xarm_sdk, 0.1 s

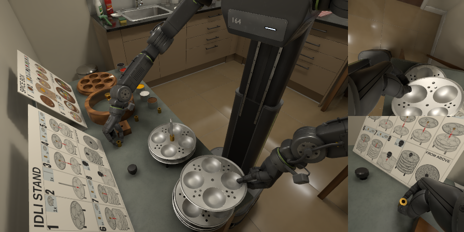R 562 -254 20, 2 41 -91, 100 -4 0, 6, tips 13 24 105, 14 49 106, 6 37 55, -8 34 50, -18 33 45. L 419 213 117, 63 -67 -39, 27 -28 92, 0, tips 11 -34 104, 15 -44 103, 6 -45 103, -8 -32 49, -18 -35 43. Base. Camera 746 297 632, -50 -55 -67, -72 69 -2
right.set_servo_cartesian([562.1, -254.1, 20.4, -180.0, -24.0, 87.5])
right.set_gripper_position(67)
right.move_thumb(12.6, 24.3, 104.6)
right.move_index(13.8, 49.3, 105.8)
right.move_middle(5.7, 37.2, 55.5)
right.move_ring(-8.0, 33.7, 50.2)
right.move_little(-17.7, 33.4, 45.3)
left.set_servo_cartesian([419.0, 212.5, 117.3, 113.0, 0.0, 43.4])
left.set_gripper_position(0)
left.move_thumb(10.7, -33.9, 103.8)
left.move_index(15.4, -43.6, 102.7)
left.move_middle(6.4, -44.9, 103.3)
left.move_ring(-8.4, -31.5, 49.0)
left.move_little(-18.2, -34.9, 43.1)
base.move(0.0, 0.0, 0.0)

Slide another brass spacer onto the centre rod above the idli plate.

right.set_servo_cartesian([562.0, -254.0, 20.6, -180.0, -24.0, 87.5])
right.set_gripper_position(0)
right.move_thumb(13.4, 35.9, 100.6)
right.move_index(15.7, 36.3, 100.8)
right.move_middle(5.7, 37.2, 53.9)
right.move_ring(-8.0, 33.8, 49.2)
right.move_little(-17.7, 33.3, 44.2)
left.set_servo_cartesian([418.9, 212.5, 117.8, 112.8, 0.0, 43.4])
left.move_thumb(14.5, -63.6, 87.3)
left.move_index(16.3, -32.3, 96.9)
left.move_middle(3.9, -33.5, 97.2)
left.move_ring(-8.6, -31.5, 49.0)
left.move_little(-17.7, -34.5, 43.2)
base.move(-0.2, -0.1, 0.0)
